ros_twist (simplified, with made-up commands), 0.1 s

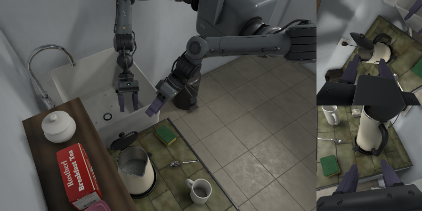R 596 83 223, 32 67 -67, 94 -12 33, 54. L 560 239 360, 72 2 -70, -62 -44 -65, 48. Base. Camera 798 689 1051, -31 -53 -79, -86 52 -1

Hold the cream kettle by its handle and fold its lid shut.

right_twist: {linear: {x: 0.106, y: 0.041, z: -0.089}, angular: {x: 0.51, y: 0.27, z: -0.37}}
right_gripper: {position: 0.054}
left_twist: {linear: {x: 0.086, y: -0.050, z: -0.036}, angular: {x: 0.37, y: -0.37, z: -0.30}}
left_gripper: {position: 0.048}
cmd_vel: {linear: {x: 0.000, y: 0.000}, angular: {z: 0.00}}
